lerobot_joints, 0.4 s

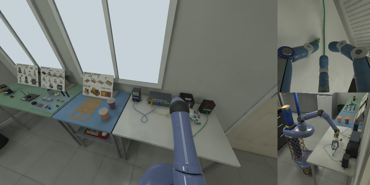R joints -8 64 -19 75 127 -50 4, 641 -241 78, 8 -82 -56, -85 -35 39, 21, tips 0 -19 147, 16 9 146, -16 10 146. Torso joints 543. Base. Camera 24 169 780, 77 16 -62, 20 -98 0
{"j1.pos": -8.1, "j2.pos": 63.6, "j3.pos": -19.5, "j4.pos": 75.0, "j5.pos": 126.6, "j6.pos": -50.4, "j7.pos": 4.4, "grip.pos": 15, "thumb_x.pos": 0.0, "thumb_y.pos": -19.0, "thumb_z.pos": 146.8, "index_x.pos": 16.0, "index_y.pos": 9.1, "index_z.pos": 146.5, "middle_x.pos": -16.0, "middle_y.pos": 9.6, "middle_z.pos": 146.4, "t1.pos": 543.0, "forward.pos": 0.0, "left.pos": 0.0, "turn_left.pos": 0.0}

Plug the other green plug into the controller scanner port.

{"j1.pos": -6.9, "j2.pos": 68.0, "j3.pos": -16.1, "j4.pos": 69.1, "j5.pos": 131.4, "j6.pos": -57.6, "j7.pos": 3.1, "grip.pos": 15, "thumb_x.pos": 0.0, "thumb_y.pos": -19.0, "thumb_z.pos": 146.8, "index_x.pos": 15.9, "index_y.pos": 9.1, "index_z.pos": 146.5, "middle_x.pos": -16.9, "middle_y.pos": 9.5, "middle_z.pos": 146.5, "t1.pos": 543.1, "forward.pos": 0.0, "left.pos": 0.0, "turn_left.pos": 0.0}
